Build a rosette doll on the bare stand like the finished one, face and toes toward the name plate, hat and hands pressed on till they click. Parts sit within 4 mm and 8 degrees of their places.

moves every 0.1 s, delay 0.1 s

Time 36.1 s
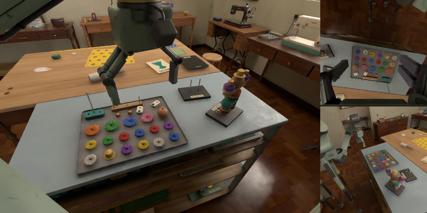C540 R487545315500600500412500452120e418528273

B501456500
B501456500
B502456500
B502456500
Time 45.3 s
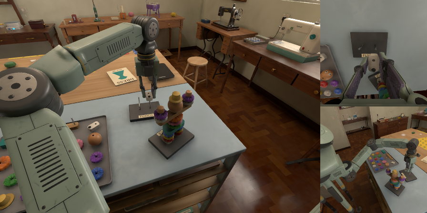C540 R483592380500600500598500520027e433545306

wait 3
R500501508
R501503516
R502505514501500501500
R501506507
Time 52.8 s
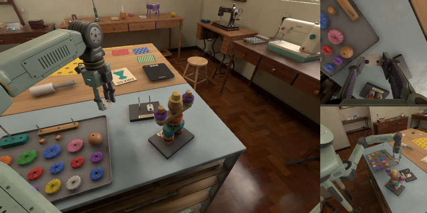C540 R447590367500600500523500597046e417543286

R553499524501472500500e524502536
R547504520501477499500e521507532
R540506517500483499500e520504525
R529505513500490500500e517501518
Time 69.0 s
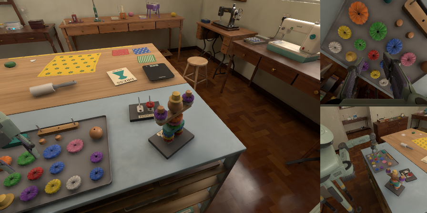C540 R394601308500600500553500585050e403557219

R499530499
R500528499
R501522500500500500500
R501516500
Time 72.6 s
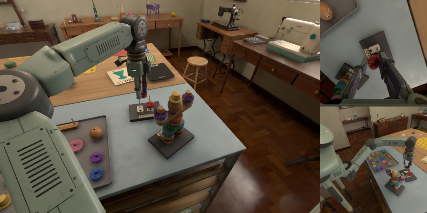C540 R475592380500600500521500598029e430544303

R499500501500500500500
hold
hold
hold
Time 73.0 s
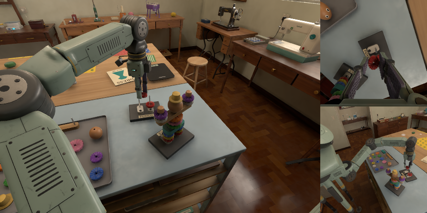C540 R475592381500600500521500598029e430544303

hold
R491501505
R484503509
R487505508
R494506504
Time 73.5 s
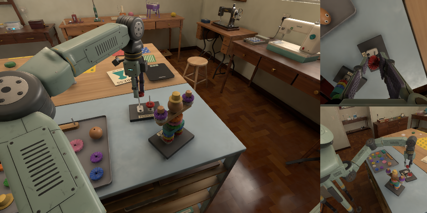C540 R470593383501600500520500598029e430546304

R498507501
R499509500
R500515500
R500522500500500501500
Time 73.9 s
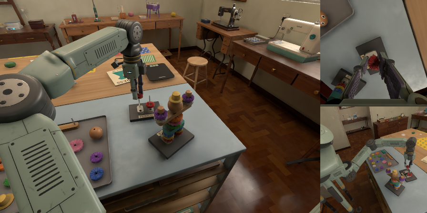C540 R470596384500600501521499598030e429547304

R499528500
R500526500
R500521499
R500515500
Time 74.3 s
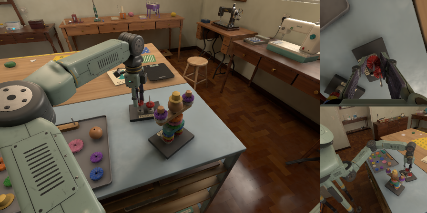C540 R470608384500600500521500598037e427552304

R500507500
hold
hold
hold
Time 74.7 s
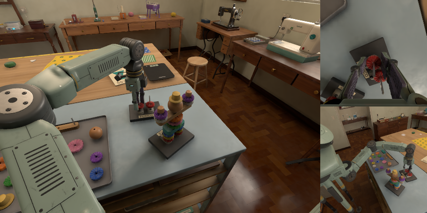C540 R470609384500600500521500598039e427552304

R500500500500500500511
hold
hold
hold
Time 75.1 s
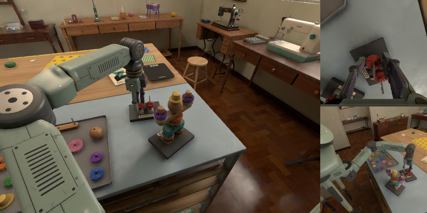C540 R470609384500600500521500598050e427552304

hold
hold
R499495500
R497487499
R487482495500499500500
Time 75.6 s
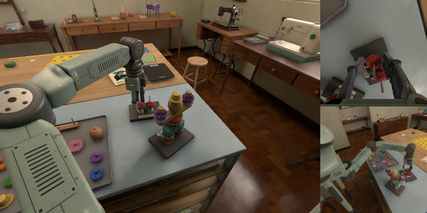C540 R469607383500600500521500598050e427551304

R471482489500498500500
R455483484500496500500e479497475
R444484481500495500500e476498469
R439486479500493499500
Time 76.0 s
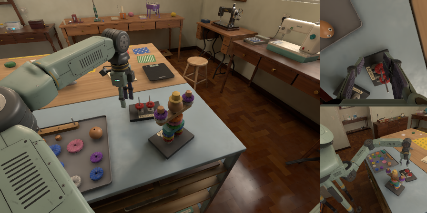C540 R448598376500600501514499599050e419549293

R438487478499493500500
R440489477499493500500
R439490474500492500500
R440492469500492500500
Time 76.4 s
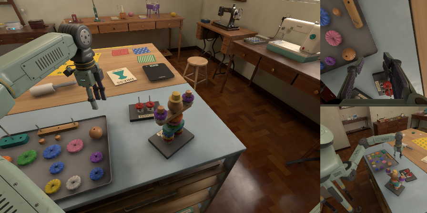C540 R425594367500600500504500600050e411547279

R443494465499492501500
R446497462499492501500
R450500459500492500500
R453502453500491500500
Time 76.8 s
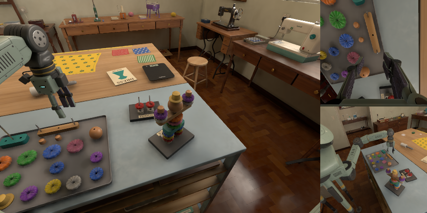C540 R401592351500600500492500600050e405547262

R456504450500491500500
R460507447500492500500e493506452
R463510445499492500500e496507451
R465511443499493500500e499507452
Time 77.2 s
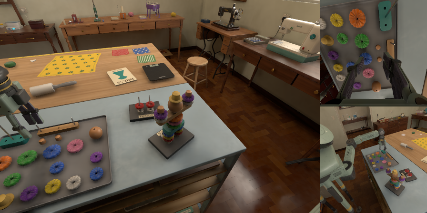C540 R384595328500600501479499598050e402549240

R468511444499493500500e502507454
R469513446499494500500e503509458
R472514450499495500500
R477514460500496500500
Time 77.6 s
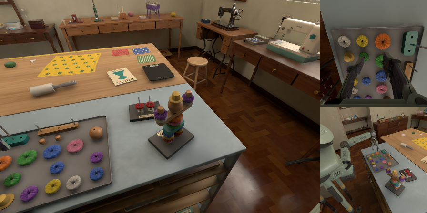C540 R370601305500600500471500596050e403553221

R485513474
R492510486
hold
hold
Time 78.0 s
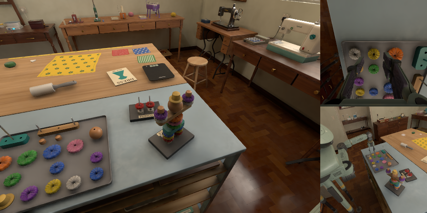C540 R366605297500600501469499595050e404555216

hold
R500500500
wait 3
R500510500
R499519500
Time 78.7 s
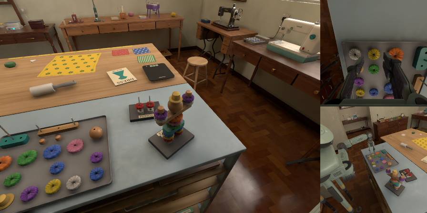C540 R366605297500600500469500595050e404556216

R499522500
R500519500
R500516500
R500512500
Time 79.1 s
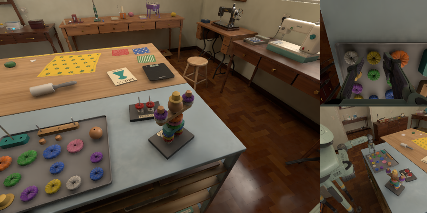C540 R366614297500600500469500595050e403560215

R500507500
hold
hold
R500499500500500500476
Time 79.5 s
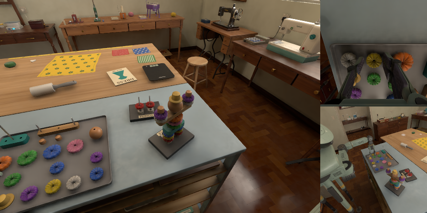C540 R366617297500600500469500595050e403561215

hold
R500500500
hold
hold
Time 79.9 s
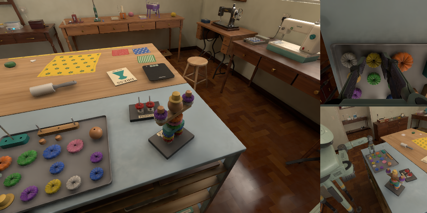C540 R366616297500600500469500595039e403561215

hold
R500498500
R502486502
R507472505
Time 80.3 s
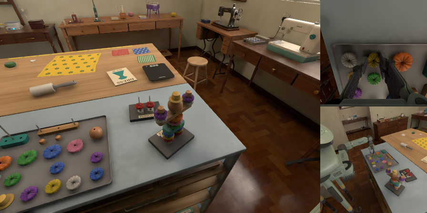C540 R366614297500600500469500595030e403559215

R520463514
R534460524
R543462531499500500495
R545467532
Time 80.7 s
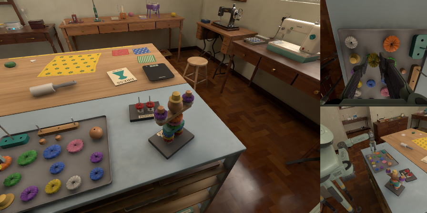C540 R379598307500600500469500595029e405550221

R547469534e502482526
R548472535
R550475537
R550479536e500491535
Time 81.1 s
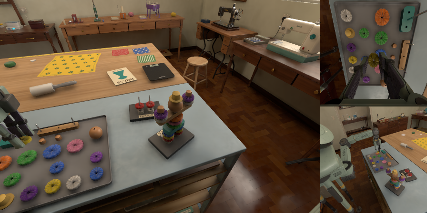C540 R400585321500600499469500595029e406541233

R553483537e498499539
R552489538e502496541
R552493538e504497544
R553496538e504504548
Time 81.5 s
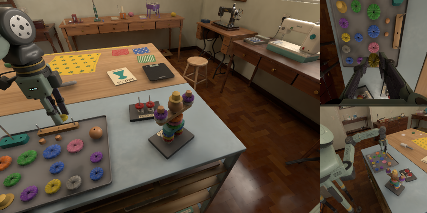C540 R425580340500600499469501595029e407539252

R554500538e508503549
R554503539e514498547
R553505538e518495546
R554507539e521497547
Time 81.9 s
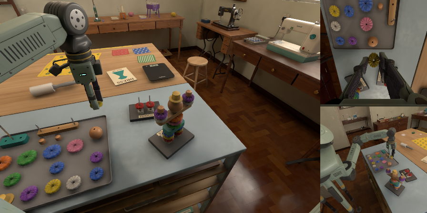C540 R446581354500600499469501595029e413539273

R553510538e524499546
R553512538e527502546
R552513538e530504545
R551514537e532506542
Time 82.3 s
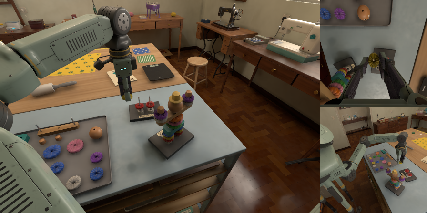C540 R469585371500600499469501595029e425539294

R547514535e533508539
R541513531
R530510522
R519507515
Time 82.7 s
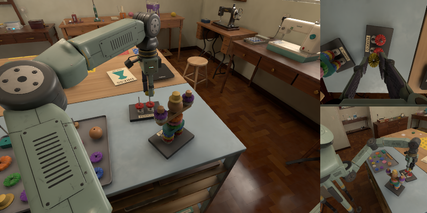C540 R487591383500600499469501595029e439542309

R508504508
hold
hold
hold
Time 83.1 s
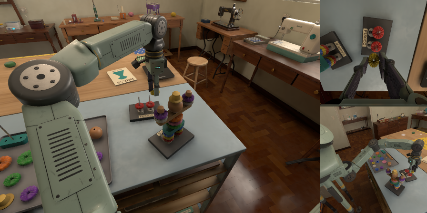C540 R489592385500600500469500595029e440543311

hold
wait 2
R489501500
R480503501501500500500
R484505501
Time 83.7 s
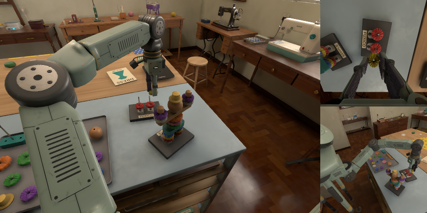C540 R485592386500600500469500595029e438543309

R493507500
R498509500
R500511500
R500518500
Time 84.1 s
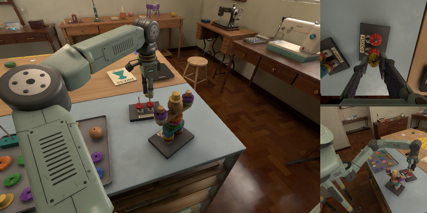C540 R483596386500600501469499595029e436545309

R501525500
R500524500
R500518500
R500509499
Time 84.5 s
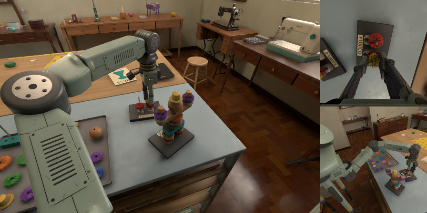C540 R483605386500600501469500595029e435549309

hold
hold
R501500500500500500521
hold
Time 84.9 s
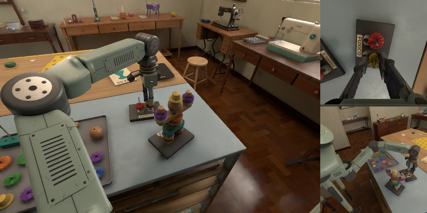C540 R483606386500600501469499595029e434549309

hold
hold
hold
hold
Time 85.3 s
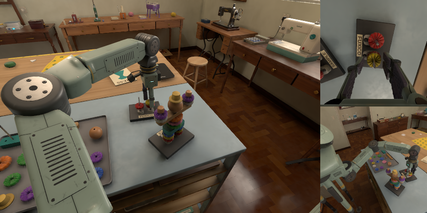C540 R483606386500600501469499595050e434549309

R499497500
R500485500
R499473499
R497469496
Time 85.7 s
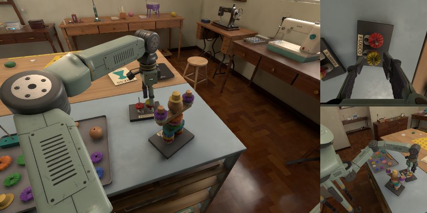C540 R483600386500600501469499595050e435546309

R493472490
R481479476
R470488462499500500500e466500468
R462495452e457510461
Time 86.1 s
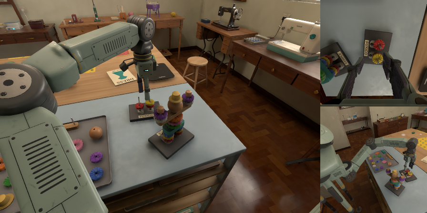C540 R476591376500600501469499595050e428542300

R461500450e458510455
R460503448
R460506447
R460508448
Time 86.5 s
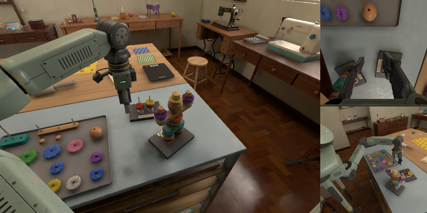C540 R459591354500600501469499595050e411545278

R460508449e475511443
R460509449
R460510449e485508436
R461510449
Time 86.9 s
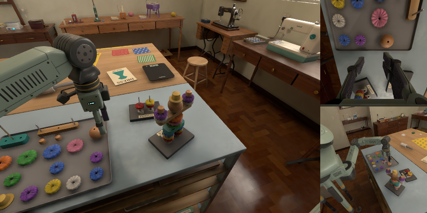C540 R442595332500600501469499595050e402549252

R460510448
R461511450
R461512451
R465512455e508513446
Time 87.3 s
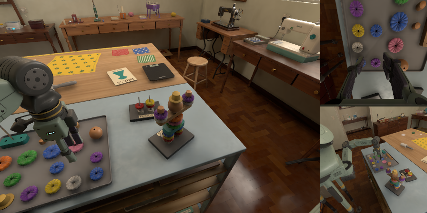C540 R425600311500600501469499595050e402556225

R470512460
R479511472
R487510483e508499480
R493506492
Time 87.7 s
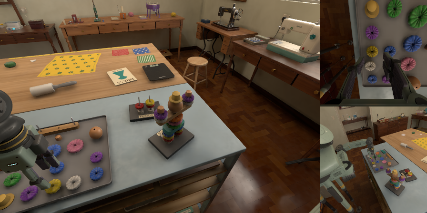C540 R415604298500600500469500595050e406560209

hold
hold
hold
R500500500
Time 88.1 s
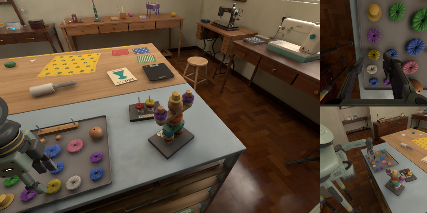C540 R415605297500600500469500595050e406559208

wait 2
R500510500500500500496
R501519500
R501522500
R500520500
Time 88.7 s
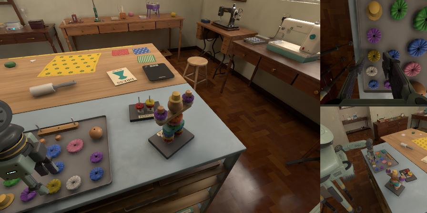C540 R415610297500600500469500595046e405562208

R500516500
R500513500
hold
R500502500
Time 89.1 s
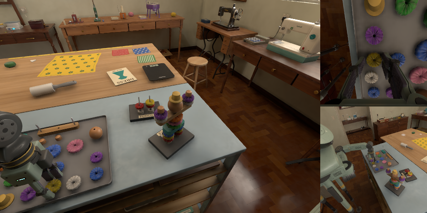C540 R415617297500600500469500595046e405564208

hold
hold
R500499500500500500481
hold
hold
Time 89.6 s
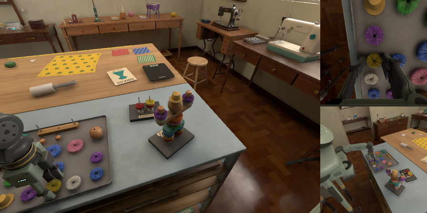C540 R415617297500600500469500595044e405564208

hold
hold
hold
R500498500
